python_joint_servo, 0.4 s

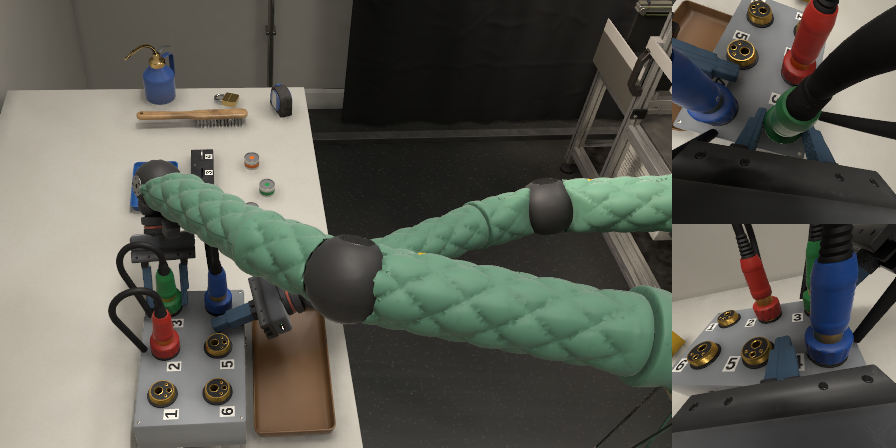R joints 64 -21 -81 61 -155 27 36, 738 649 93, 42 84 -33, 90 -45 0, 0. L joints 102 45 -131 57 -83 105 153, 834 693 103, -56 35 -75, 53 85 0, 49. Torso joints 646. Camera 45 1106 1183, 49 -51 -71, -67 -74 8
right.servo_j([1.110, -0.361, -1.415, 1.069, -2.703, 0.470, 0.628])
right.gripper.move(0.000)
left.servo_j([1.783, 0.789, -2.286, 0.986, -1.449, 1.835, 2.663])
left.gripper.move(0.049)
torso.move(0.646)

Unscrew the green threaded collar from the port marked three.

right.servo_j([1.112, -0.361, -1.420, 1.067, -2.694, 0.476, 0.625])
left.servo_j([1.676, 0.752, -2.188, 0.717, -1.195, 1.986, 2.999])
left.gripper.move(0.039)
